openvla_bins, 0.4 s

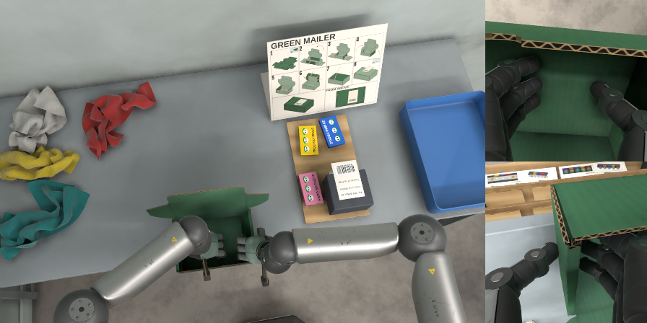R 29 240 1254, -23 4 97, -97 12 -23, 20, tips 0 -16 142, 23 24 146, 0 22 146, -23 20 146. L -112 261 1263, 0 31 95, -99 14 -4, 50, tips 0 35 145, 23 -36 147, 0 -33 147, -23 -35 147. Base. Camera 1302, 0 -32 -95

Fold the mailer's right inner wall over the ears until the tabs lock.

130 127 125 131 90 130 6 128 132 128 128 125 127 128 125 127 128 125 128 129 128 128 128 128 128 96 128 128 128 128 129 127 128 128 128 128 128 128 128 128 128
